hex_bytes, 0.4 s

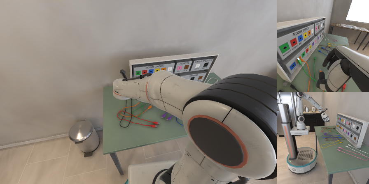R 32 562 540, -10 88 46, 98 -1 22, 11, tips 24 44 155, 25 91 156, 9 62 105, -14 57 94, -30 56 85. Base. Camera 731, 0 70 72, 100 0 0

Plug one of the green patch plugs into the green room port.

76E7F4A4479D8058B8FD280D8817CD80E7997CE8018007D88027FF7E47FD8007D8800800800
